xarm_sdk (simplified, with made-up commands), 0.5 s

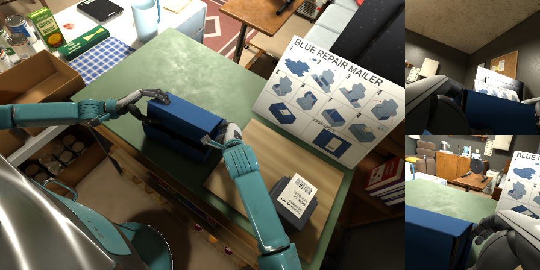R 523 -69 90, -1 51 -86, 100 2 0, 59, tips 18 11 125, 24 84 126, 4 87 125. L 472 115 122, 28 -92 -29, -83 -8 -55, 51, tips 21 -20 124, 22 -83 126, 5 -89 126. Base. Camera 178 -198 720, 45 23 -86, 58 -81 9
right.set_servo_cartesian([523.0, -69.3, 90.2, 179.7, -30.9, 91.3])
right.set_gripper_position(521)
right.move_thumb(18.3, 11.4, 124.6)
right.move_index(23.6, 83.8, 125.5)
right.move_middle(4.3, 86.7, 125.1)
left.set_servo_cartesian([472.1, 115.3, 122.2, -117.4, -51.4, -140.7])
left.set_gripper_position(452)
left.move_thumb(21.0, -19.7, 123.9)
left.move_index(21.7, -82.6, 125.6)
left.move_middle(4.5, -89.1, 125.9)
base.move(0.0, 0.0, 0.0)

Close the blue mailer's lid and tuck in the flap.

right.set_servo_cartesian([501.0, -132.1, 128.5, 185.3, -28.1, 87.2])
right.set_gripper_position(473)
right.move_thumb(15.6, 15.5, 124.7)
right.move_index(21.1, 80.6, 125.6)
right.move_middle(4.3, 82.6, 125.1)
left.set_servo_cartesian([453.6, 118.8, 99.1, -174.9, -52.8, -88.8])
left.set_gripper_position(345)
left.move_thumb(16.0, -22.8, 123.0)
left.move_index(20.6, -73.3, 124.1)
left.move_middle(4.4, -79.7, 124.5)
base.move(-0.2, 0.0, 0.0)
